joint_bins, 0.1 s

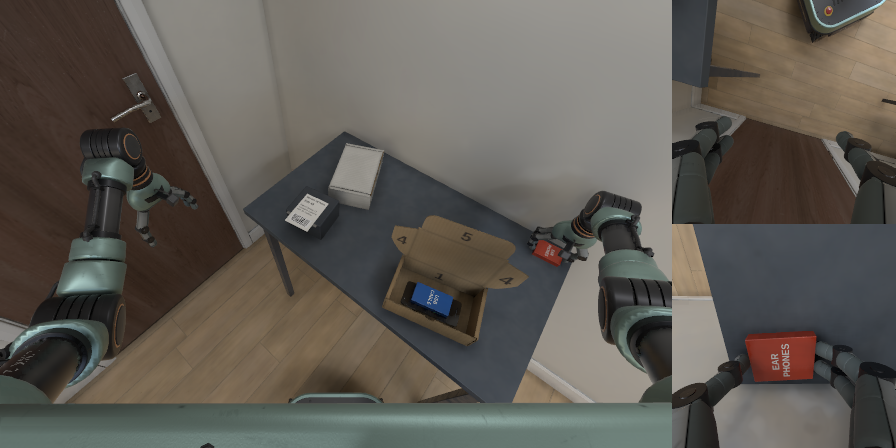R joints 36 36 33 28 -67 -83, 537 -612 799, 14 -10 -98, 60 80 1, 69, tips 0 -45 145, 12 41 146, -12 41 147. L joints 30 25 79 23 -110 -31, 549 411 929, 0 0 -100, -90 44 0, 115, tips 0 67 145, 12 -65 147, -12 -65 147. Torso joints 772. Base. Head 0 55. Camera 126 -1 1523, 57 0 -82, 0 -100 0

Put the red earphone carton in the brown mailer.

128 128 128 128 128 128 105 128 135 128 128 124 127 128 128 128 128 128 128 128 128 128 234 128 128 128 128 128 128 128 128 128 128 128 128 128 128 128
